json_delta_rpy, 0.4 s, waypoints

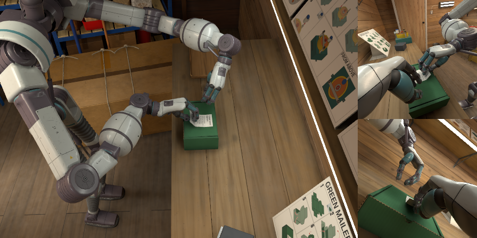R 607 -67 103, 59 4 -80, 80 8 60, 0, tips 22 51 152, 33 68 154, 9 69 152. L 666 31 143, -42 -6 -91, -9 100 -3, 17, tips 22 -39 153, 34 -77 155, 9 -77 154. Base. Camera 694 -1173 1278, -9 68 -73, 100 7 -5

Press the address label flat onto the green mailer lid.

{"right": {"position": {"x": -0.1, "y": 0.1, "z": 0.3}, "rotation": {"roll": 0.0, "pitch": -0.1, "yaw": 0.0}, "thumb": {"thumb_x": 0.1, "thumb_y": 3.4, "thumb_z": -1.1}, "index": {"index_x": 0.1, "index_y": -2.0, "index_z": -0.7}, "middle": {"middle_x": -0.2, "middle_y": -2.2, "middle_z": -1.1}}, "left": {"position": {"x": 1.5, "y": -37.2, "z": -8.7}, "thumb": {"thumb_x": 0.1, "thumb_y": -0.5, "thumb_z": 0.1}, "index": {"index_x": 0.0, "index_y": -0.2, "index_z": 0.4}, "middle": {"middle_x": 0.0, "middle_y": 0.4, "middle_z": 0.4}}, "base": {"forward": -0.1, "left": 0.0, "turn_left": 0.0}}
